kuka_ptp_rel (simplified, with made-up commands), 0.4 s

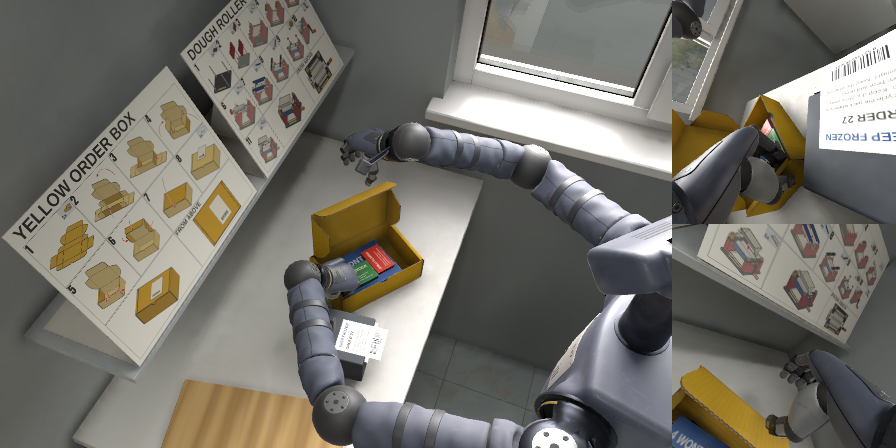R joints 82 26 -59 86 36 -96 57, 681 -165 279, 17 -7 -98, 95 -26 18, 55, tips 15 12 124, 21 81 125, 4 82 125, -12 82 122, -28 84 110. L joints 78 20 -86 63 115 -60 -92, 614 7 57, 31 -15 -94, 47 88 1, 4, tips 15 -35 124, 21 -54 126, 4 -54 125, -13 -52 122, -28 -50 110. Torso joints 695. Base. Camera 117 689 1286, 38 -53 -76, -81 -59 0

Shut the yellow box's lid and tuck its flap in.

R: PTP_REL {A1 0.41, A2 -2.48, A3 2.36, A4 -7.94, A5 6.62, A6 -2.73, A7 -3.39}
L: GRIP(0.0)
